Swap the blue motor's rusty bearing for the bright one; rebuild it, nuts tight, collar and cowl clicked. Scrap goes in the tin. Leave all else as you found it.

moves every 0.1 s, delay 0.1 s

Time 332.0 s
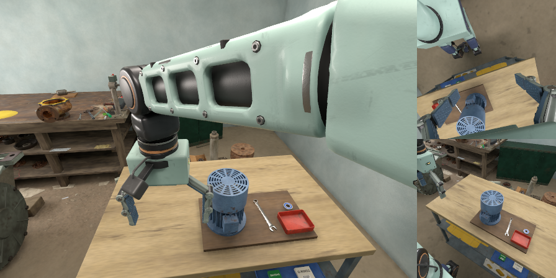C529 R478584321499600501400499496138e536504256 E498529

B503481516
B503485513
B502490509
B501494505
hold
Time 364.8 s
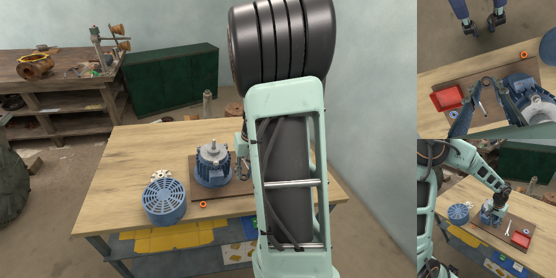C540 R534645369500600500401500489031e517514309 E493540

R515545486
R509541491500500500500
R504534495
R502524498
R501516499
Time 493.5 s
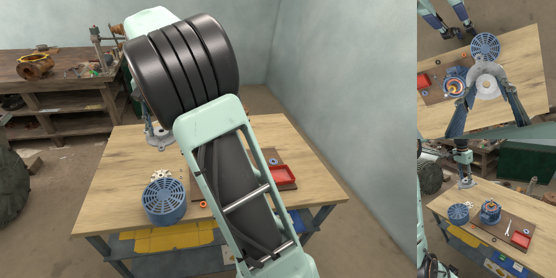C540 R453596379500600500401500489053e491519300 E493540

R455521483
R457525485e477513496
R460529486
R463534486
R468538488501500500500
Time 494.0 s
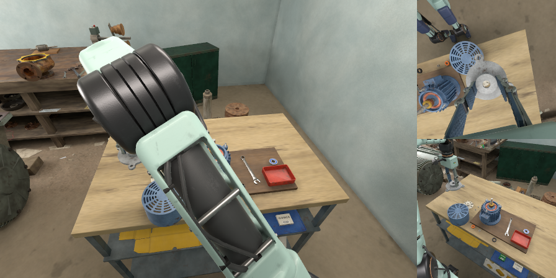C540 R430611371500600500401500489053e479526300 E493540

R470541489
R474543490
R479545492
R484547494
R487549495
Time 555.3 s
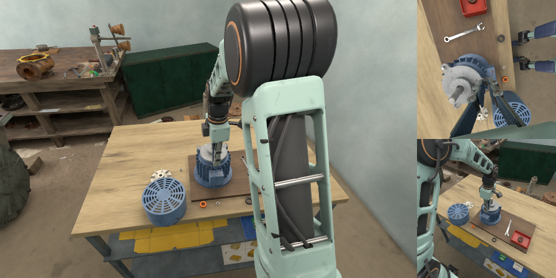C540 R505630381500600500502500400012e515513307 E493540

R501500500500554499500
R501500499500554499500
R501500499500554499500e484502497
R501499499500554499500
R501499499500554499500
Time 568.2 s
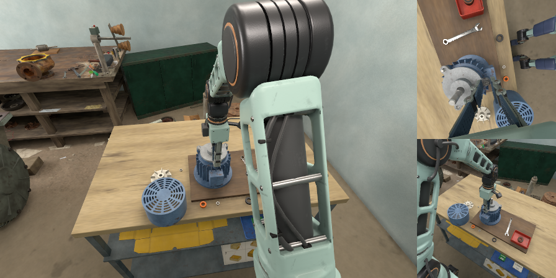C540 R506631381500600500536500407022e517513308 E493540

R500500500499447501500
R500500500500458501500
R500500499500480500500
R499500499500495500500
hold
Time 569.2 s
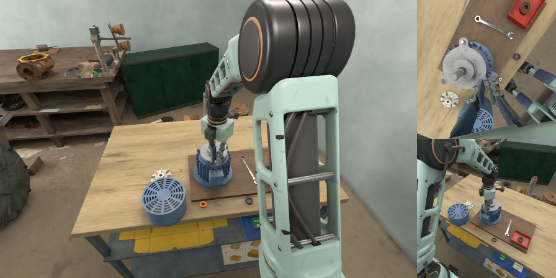C540 R505631380500600500581500442012e521513308 E493540

hold
R500500500500512500500
R500500500500533500500
R500500500500548499500
R501500500500554499500e485501497
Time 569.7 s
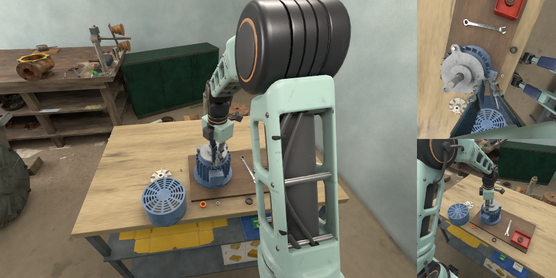C540 R505631381499600500558500419012e520513308 E493540

R501500500500554499500
R501500500500553499500
R501500500500553499500
R501500500500554499500
R501500500500554498500
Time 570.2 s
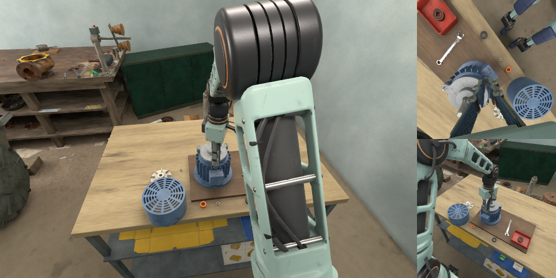C540 R505631381499600500454499411012e512514307 E493540

R501500500500554498500
R501500499501554499500
R501500499501554499500e485503497
R501500499500554499500
R501500500500554499500
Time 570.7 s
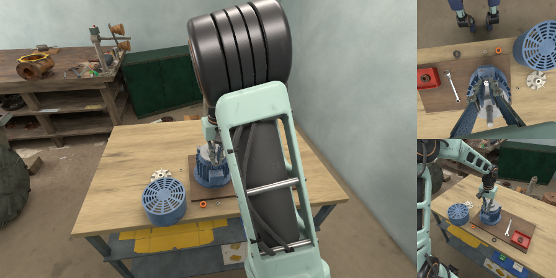C540 R505631381500600500400500492012e505515306 E493540

R501499500500553499500
R501499500500554499500
R501499499500554499500e481506497
R501499499501554499500
R501499500500553499500
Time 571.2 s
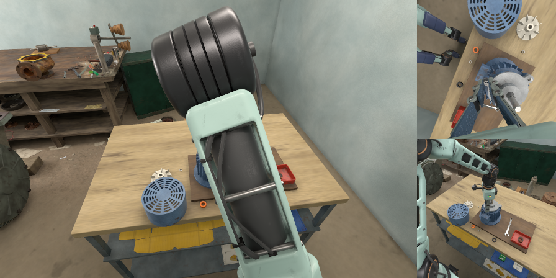C540 R505631380499600500440500580012e497518304 E493540

R501499500500554499500
R501499500500554499500
R501499500501553499500
R501499500501553498500
R501499500500553498500e477513498
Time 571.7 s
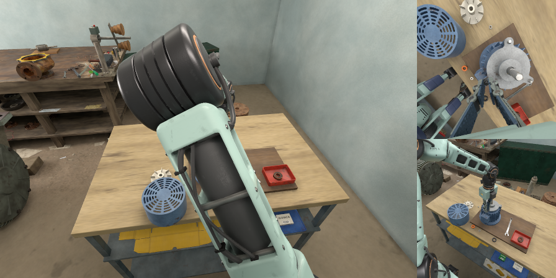C540 R505631380499600500535500594012e488522304 E493540

R501499500500554499500
R501499500501554499500
R501498500501542499500
R501498501500520499500
R501498501500505499500
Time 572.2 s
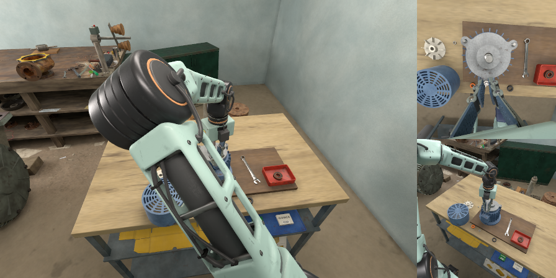C540 R505631380499600500591501541012e479528304 E493540

hold
hold
R501498501501500500515
R501498500501500500510
R501499500
hold
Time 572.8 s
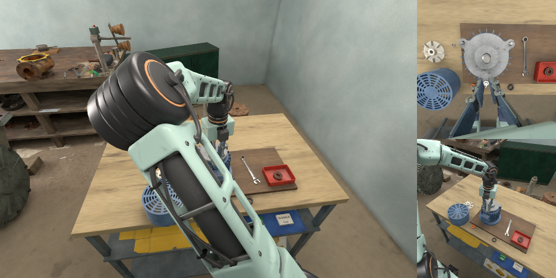C540 R506631381500600500591500541022e479528304 E493540

R499501500499487500500
R500500500499466500500
R500500500500452500500e515489500
R500500499500446500500
R500500500499446500500
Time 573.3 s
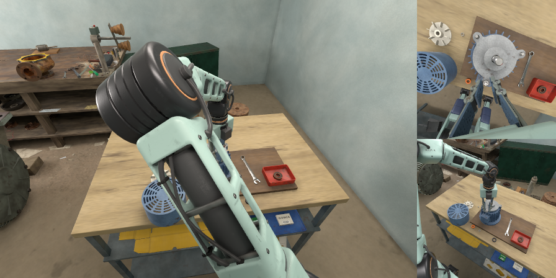C540 R505631381500600500558500581022e485524304 E493540

R500500500499446501500
R500500500499447501500
R500500500500447501500e515492501
R499500500500446500500
R499501499500446500500
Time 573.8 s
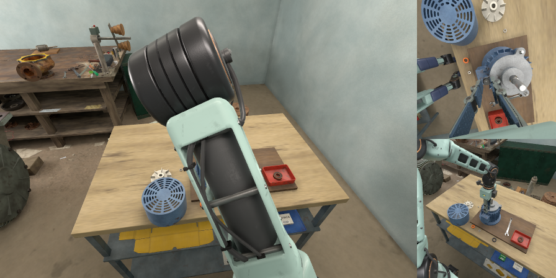C540 R506631381500600500463500593022e495519305 E493540

R500500500499446501500
R501500500499446501500
R500500501500447500500
R500500500500447500500
R500500499499446501500
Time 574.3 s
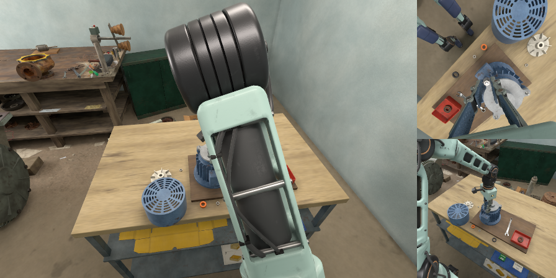C540 R505631381500600500402500518022e504516306 E493540

R500500500499446501500e511498502
R500500501500447500500
R499500500500447500500
R500500499499447501500
R500500500499447501500
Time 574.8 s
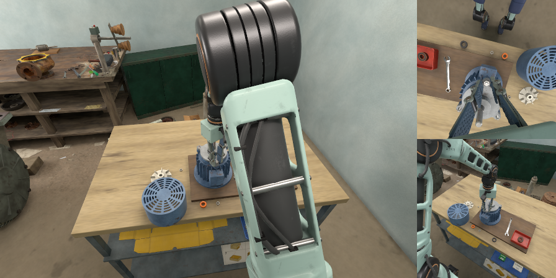C540 R505631381500600500433500426022e511514307 E493540

R500500500500447500500
R500500500500447500500
R500500500499447501500
R500500500499447501500e508500502
R500500500500447501500
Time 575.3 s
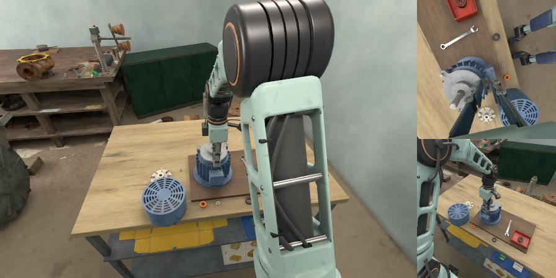C540 R506631381500600500526500404022e517514308 E493540

R499500499500446501500
R500500500500458500500
R500500500500480500500
hold
R500500500500500500500
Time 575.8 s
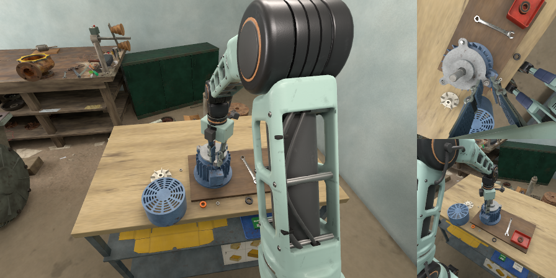C540 R505631380500600500581500442022e520513308 E493540

R500500500500500500478
hold
R500500500
hold
hold
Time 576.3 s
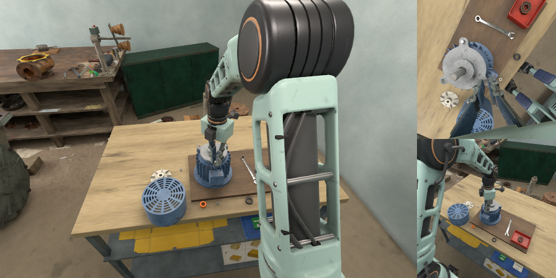C540 R505631380500600500581500442013e520513308 E493540

hold
R500500500500512500500
R500500500500533500500
R500500500500548499500
R501500500500553499500
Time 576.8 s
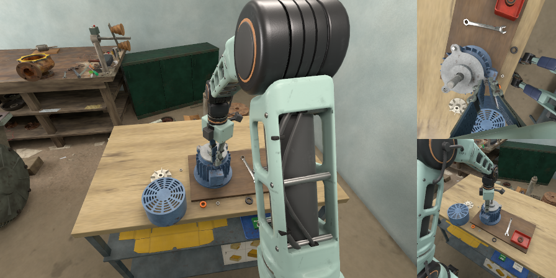C540 R505631381500600500551500414012e518513308 E493540

R501500500500554499500
R501500500500554499500
R501500500500553499500e485501497
R501500500500553499500
R501500500500553499500
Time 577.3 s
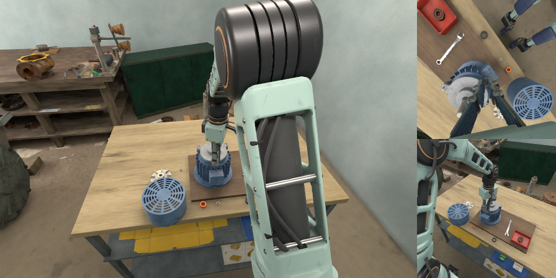C540 R505631381499600500454499411012e512514307 E493540

R501500499500553499500
R501500499500554498500
R501500499500553498500
R501500499500553499500
R501500499501554499500e484504497
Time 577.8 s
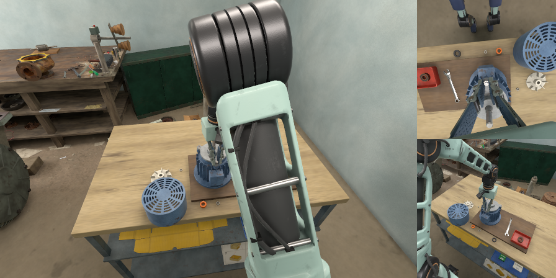C540 R505631381500600500401500489012e506515306 E493540

R501500499501554499500
R501500499500554499500
R501500499500553499500
R501500499500553499500
R501499500500553499500e481507498
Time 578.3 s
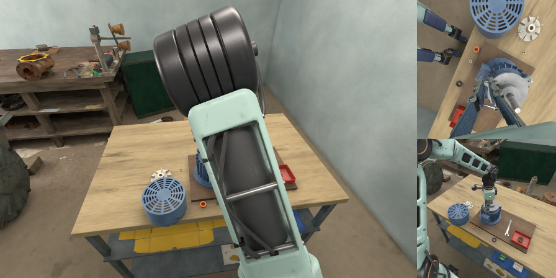C540 R505631380500600500438500578012e497518305 E493540

R501499500500553499500
R500499500500553499500
R500499500501553499500
R500499500501553499500
R501499500501553499500e478512498
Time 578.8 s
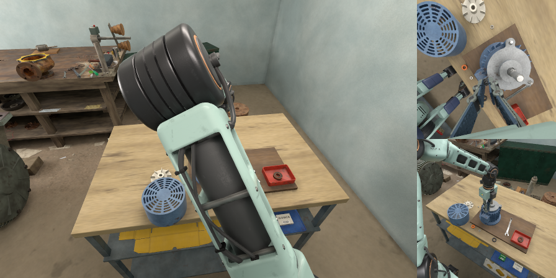C540 R505631380499600500532500595012e488522304 E493540

R501499500500554499500
R501499500500554499500
R501499500501541499500
R500499501501522499500
R500499501
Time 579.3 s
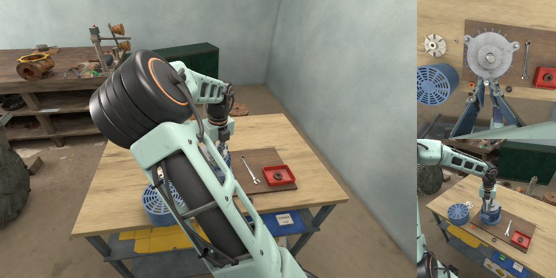C540 R505632380500600500589500546013e480528304 E493540

hold
hold
R501499501500500500514
R501499501500500500511
hold
hold
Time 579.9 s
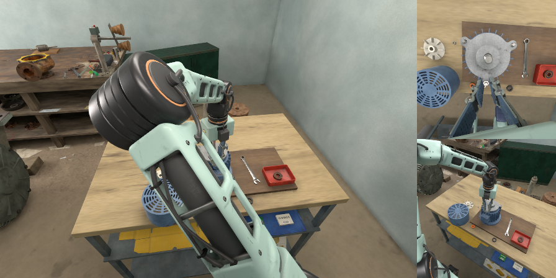C540 R506631381500600500589500545024e479528304 E493540

R499497499
R500490500
R500483496500488500500
R501479488500468500500
R501484479499453500500
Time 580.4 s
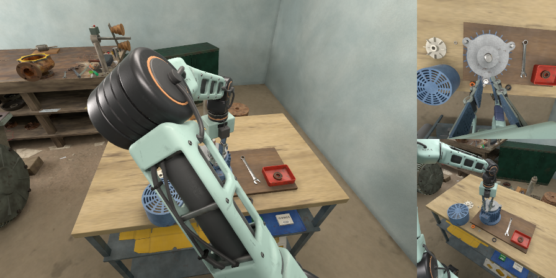C540 R506626379500600500583500556024e483523300 E493540

R502496473499447500500
R502511472499446500500e523480483
R502520475499447500500e520487491
R501527480499446500500e517492499
R502530485499446501500e514496506
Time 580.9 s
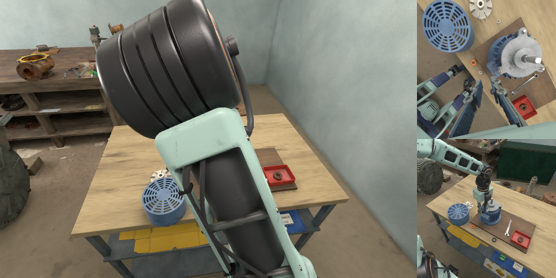C540 R507629366500600500498500600024e495513293 E493540

R501532488499446501500
R501533490499447500500
R501533492500446500500
R501534495500446501500
R500532497499448501500
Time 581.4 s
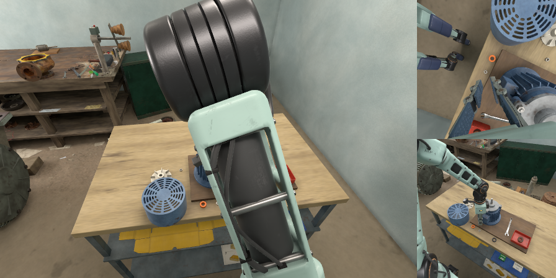C540 R507647360500600500414500551024e501514302 E493540

R500531498499450501500
R500526498500463501500
R500520499500481500500
R500513499
R500506500501499500500
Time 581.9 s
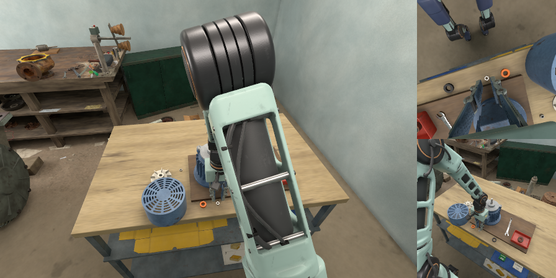C540 R507661360501600499401500489024e504519311 E493540

hold
hold
hold
hold
hold
R500505501
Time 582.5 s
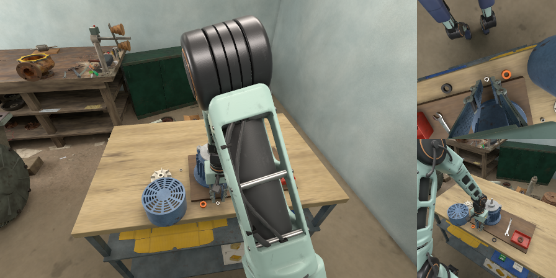C540 R507662360500600500401500489024e504519311 E493540

R500511501499499500500
R500515501
R500515500500499501500e497509510
R500512499e497507508
R500508500e499504505
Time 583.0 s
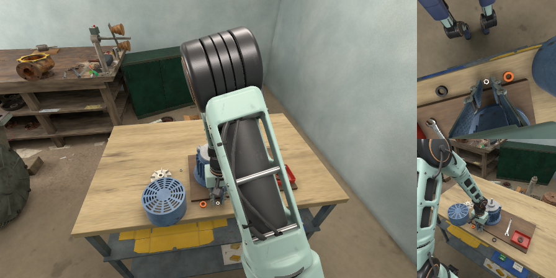C540 R507668360500600500401500487024e503523316 E493540

Re501502503
R500501500
R500501500500500500476
hold
hold
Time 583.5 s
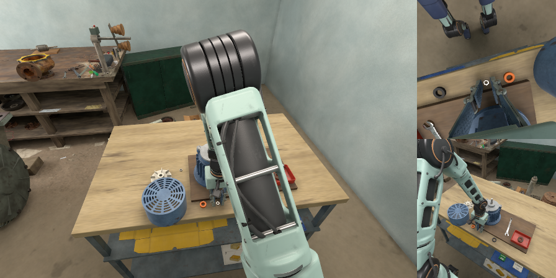C540 R507670360499600500401499487014e503524317 E493540

hold
hold
hold
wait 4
R500501499
hold
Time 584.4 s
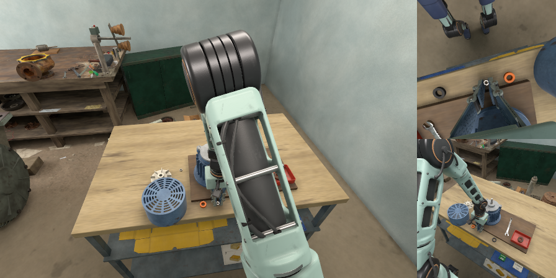C540 R507670360499600500401499487012e503524317 E493540

hold
R500496500
R500487500500497500500
R500471502500484500500
R500457504500470500500
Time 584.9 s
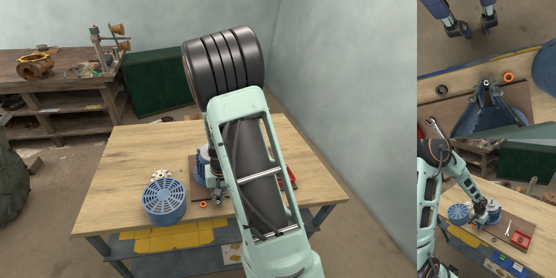C540 R507663360499600500403499477012e505520313 E493540

R500450506499462500500
R501449509499459500500
R502449513499459500500
R503451517499460500500
R504452523500458500500
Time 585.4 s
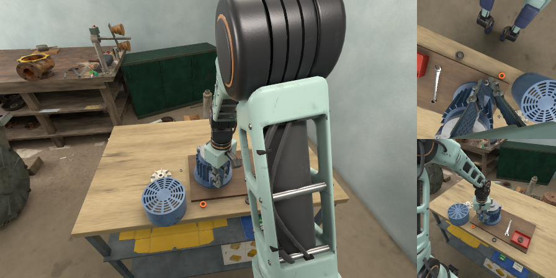C540 R508636366500600500443500418012e515509300 E493540

R505455527500458500500
R506459533499459500500
R507464538499459500500
R508472543500459500500
R508480547500459501500e503516530
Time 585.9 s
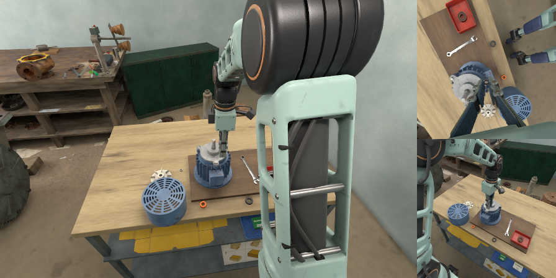C540 R512615384500600500517500402012e520511304 E493540

R509491550500459501500
R509503550500460501500
R507517541501463500500
R504526528501469501500
R502525514501480501500
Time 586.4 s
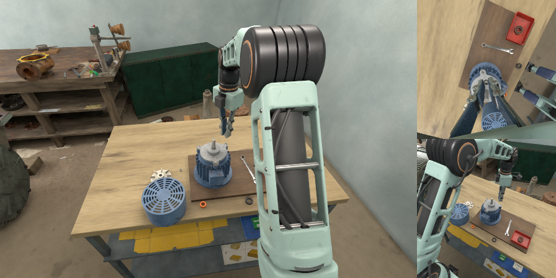C540 R516618406500600499577499436012e523524323 E493540

R501518505
R500510500501499500500
R499503500
hold
hold
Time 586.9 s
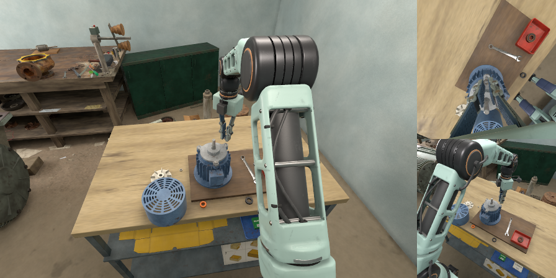C540 R516623407500600500581500441012e524525325 E493540

hold
R500503500
R500507499
R500511499
R500512499
R500511499
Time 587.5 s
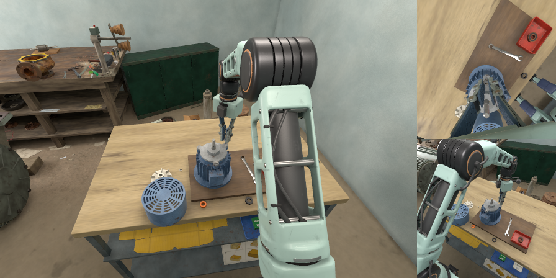C540 R516627407500600500581500441012e524526325 E493540

R500509500
R500507500
R500505500
R500503500
hold
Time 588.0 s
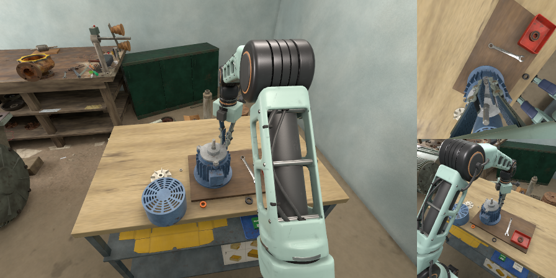C540 R516630407500600500581500441012e524527326 E493540

hold
R500502500500522500500
R500502500500545499500
R500502500500555499500e483501499
R500502500500556499500
R501502500500556499500
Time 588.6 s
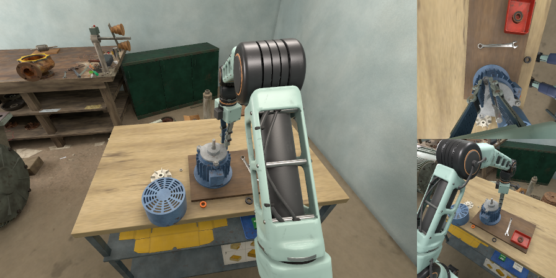C540 R516630407500600500531500405012e518527326 E493540

R501502499500556499500
R501502499500555499500
R501501498500556499500
R501501498500556499500e482504499
R501501498500556499500
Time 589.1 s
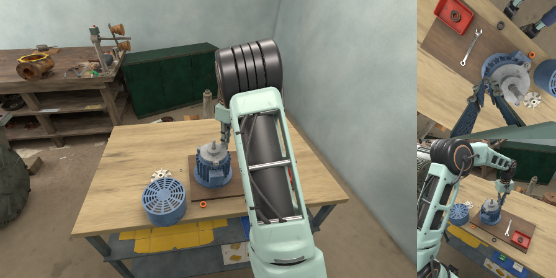C540 R516630407499600501435500424012e511528325 E493540

R501501498499556499500
R500501497499555499500
R500501497500556499500
R500500497500556499500
R500500497499555500500
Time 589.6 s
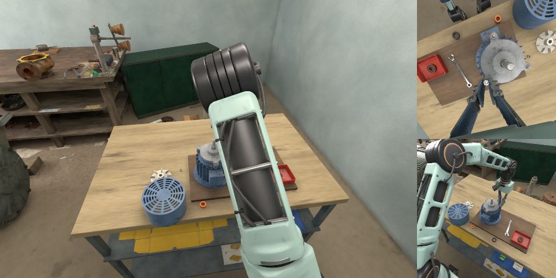C540 R516630407500600501400500507012e505530325 E493540

R499500497499555500500e483509501
R499500498500556499500
R499500498500556499500
R498500498500555500500
R498499498500556500500
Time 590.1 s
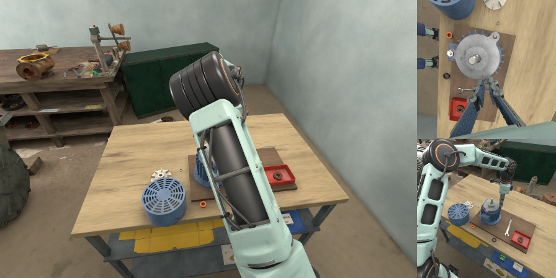C540 R516630407500600501464499593012e496535325 E493540

R498499499500555500500
R498499499500556500500e484512501
R498499499500555499500
R498499500500555499500
R498498500501555499500
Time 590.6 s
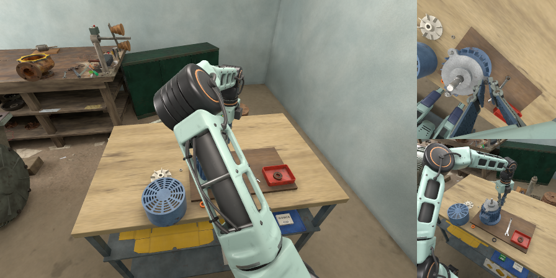C540 R516630407500600500561500579012e489541326 E493540

R499498500501551500514
R499498501501532500510
hold
hold
R500501500500496500500
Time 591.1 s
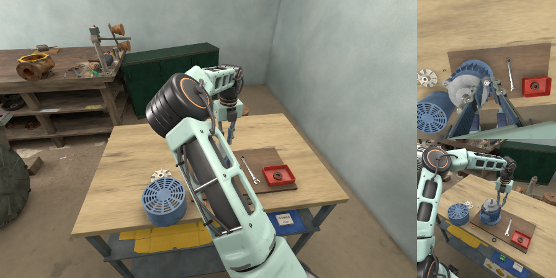C540 R516630407500600500595500531022e486543326 E493540

R500500499500478500500e502498500
R500500500499458500500
R501500500499448500500
R501500500500446500500
R500500500500447501500
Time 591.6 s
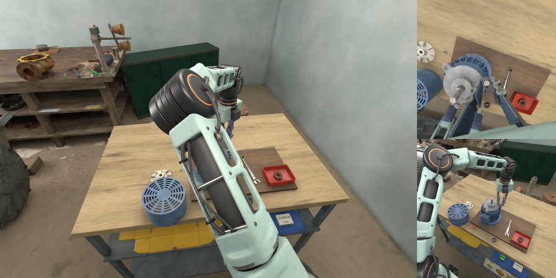C540 R516630407500600500559500581022e491539325 E493540

R499500500499447501500e511492500
R500500500499446500500
R499500500500446500500
R500500500500447501500
R501500500499446501500
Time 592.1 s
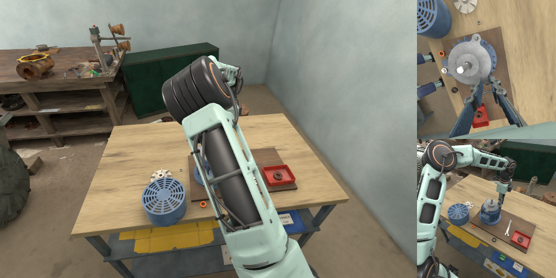C540 R516630407500600500463500593022e498534325 E493540

R500500500499447500500e512494500
R499500500500446500500
R499500499500447501500
R501500500499446501500
R501500500499446500500e511497501
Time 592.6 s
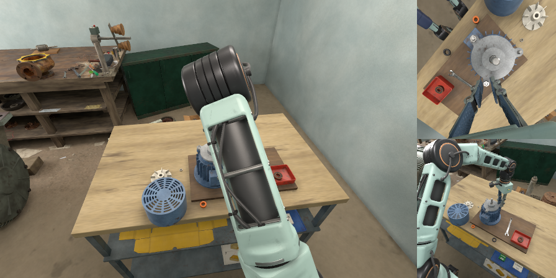C540 R516630407500600500402500518022e505530325 E493540

R500500500500447500500
R499500499500446501500
R500500500499446501500
R500500501499446500500
R500500500500447500500
